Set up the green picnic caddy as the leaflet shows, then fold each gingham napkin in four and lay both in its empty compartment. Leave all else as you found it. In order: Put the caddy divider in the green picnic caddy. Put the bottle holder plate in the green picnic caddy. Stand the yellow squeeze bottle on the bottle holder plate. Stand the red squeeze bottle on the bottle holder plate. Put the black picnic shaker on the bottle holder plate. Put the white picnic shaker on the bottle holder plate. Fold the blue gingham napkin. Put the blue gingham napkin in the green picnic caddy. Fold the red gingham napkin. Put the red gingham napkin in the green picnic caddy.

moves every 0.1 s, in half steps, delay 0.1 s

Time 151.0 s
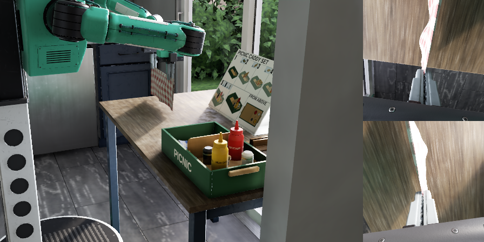C519 R486620725500600500593500537002e504562634 L465619780500600500407500463002e383532811

R448556476 L447556478
R444558475 L441558475
R441558472 L438558472e479520508
R440556471 L438558472e485520505
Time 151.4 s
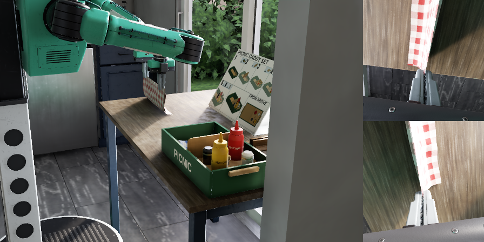C519 R473634720501600500593499537002e503569633 L452633774500600500407500463002e378537813

R438556472 L438556472
R440554474 L441554472
R445548476 L447548475
R453542480 L453542478e480534504
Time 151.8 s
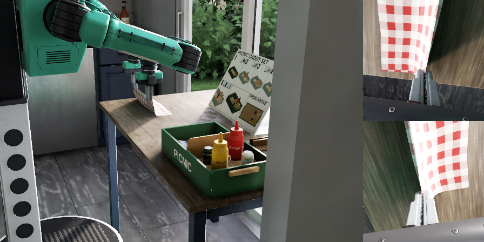C519 R463644716501600500593499537002e500577632 L441643770500600500407500463002e374542814

R455540480 L457540479e477542504
R458538483 L458538480
R464534486e490522502 L465534481
R473524488500500503500e492512503 L475524485
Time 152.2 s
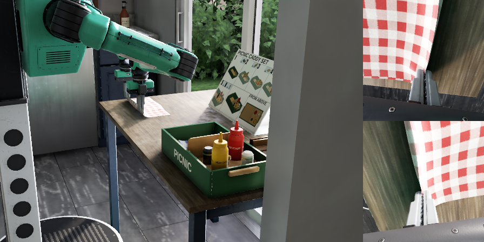C519 R453653713501600500593500537002e498583633 L432653766500600500407500463002e370549814

R484514491 L484512491
hold
L499498499
hold
R500498497500500500530 L500498497500500500530
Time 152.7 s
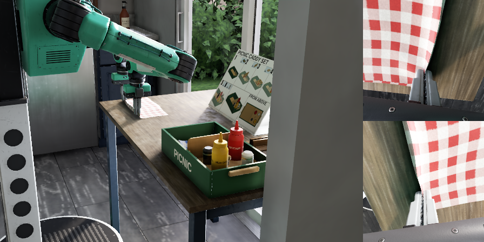C519 R452654712500600500593500537002e497584633 L431654766500600500407500463002e370550814

L500498497
hold
hold
R499494499 L499492499
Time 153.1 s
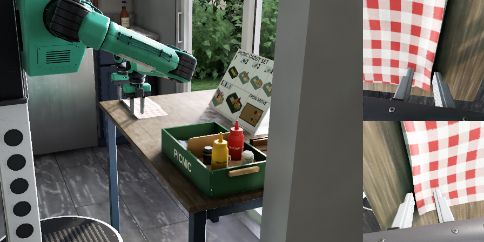C519 R452654712500600500593500537032e497584633 L431654765500600500407500463032e370550814

R500468500 L499468499
R499442501501502499500 L499438504
R495440506501514499500 L498418526
R488452513500528500500 L497412550
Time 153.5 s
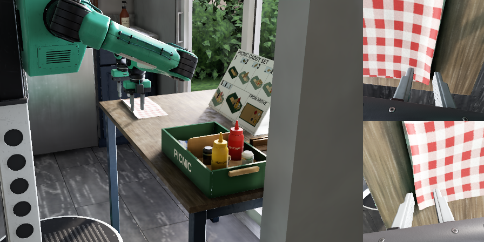C519 R452645713500600500594500533032e498581633 L431643768500600500407500463032e364545815

R487464520499536501500 L497414565
R487466523500538500500 L498416572
R487468520500538500500 L497422571e446470499
R485468519500538500500 L499430562500500500500
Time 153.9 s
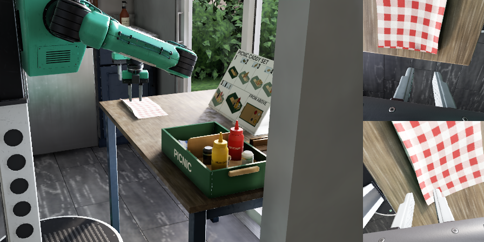C519 R449639717500600500600500510032e497581638 L431627781500600500407500463032e350538816

R485468519500538500500 L499446548
R485470519500536500500 L498464531
R485468522500536500500 L499480516
R487470520500538500500e490496529
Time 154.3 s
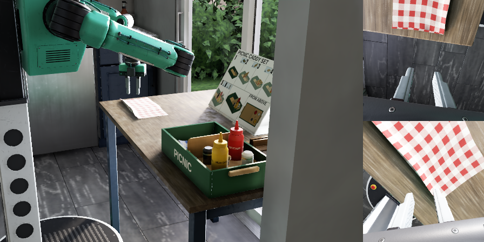C519 R446632722500600500598500482032e494581643 L430617791500600500407500463032e344536815

R488472519500538500500e491494527
R489472520500538500500
R491474519500538500500
R491478519500538500500
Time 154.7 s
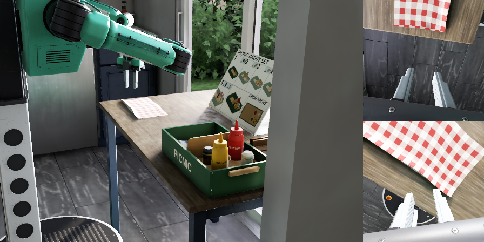C519 R444626728500600500588500452032e492580649 L430617791500600500407500463032e344536815

R492482517500538500500
R492482517500538500500
R493482516500536500500
R494482519500536500500
